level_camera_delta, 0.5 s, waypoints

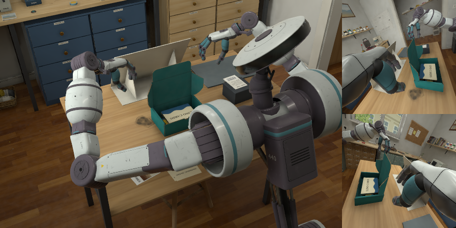R 171 990 1680, -30 93 -21, -95 -28 10, 52, tips 21 22 153, 30 94 155, 6 95 154. L -217 990 1487, 35 93 12, -48 28 -83, 52, tips 21 -22 153, 30 -94 154, 6 -95 154. Base. Camera 2101, -2 62 78, 100 2 0

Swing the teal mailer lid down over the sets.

R434543503497502500501t500500500i500500500m500500500 L537544553498498498501t500500500i500499500m500500500 B500500500
